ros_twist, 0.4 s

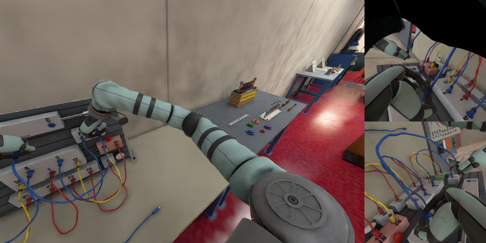R 584 -29 311, 47 -16 -87, 0 98 -18, 2, tips 15 27 90, 15 47 92, 6 38 52. L 568 166 339, 53 19 -83, -8 98 17, 2, tips 16 -28 91, 18 -48 92, 6 -38 53. Base. Head -38 31. Camera 108 -54 637, 64 -52 -57, -61 -79 5

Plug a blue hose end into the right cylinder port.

right_twist: {linear: {x: 0.055, y: 0.015, z: -0.081}, angular: {x: 0.01, y: 0.01, z: 0.05}}
right_gripper: {position: 0.000}
right_thumb: {thumb_x: 0.000, thumb_y: 0.000, thumb_z: 0.000}
right_index: {index_x: 0.000, index_y: 0.000, index_z: 0.000}
right_middle: {middle_x: 0.000, middle_y: 0.000, middle_z: 0.000}
left_twist: {linear: {x: 0.039, y: 0.004, z: -0.001}, angular: {x: 0.03, y: -0.08, z: -0.17}}
left_gripper: {position: 0.000}
left_thumb: {thumb_x: 0.000, thumb_y: 0.000, thumb_z: 0.000}
left_index: {index_x: 0.000, index_y: 0.000, index_z: 0.000}
left_middle: {middle_x: 0.000, middle_y: 0.000, middle_z: 0.000}
cmd_vel: {linear: {x: 0.000, y: 0.000}, angular: {z: 0.000}}
head: {pan: 0.00, tilt: 0.00}
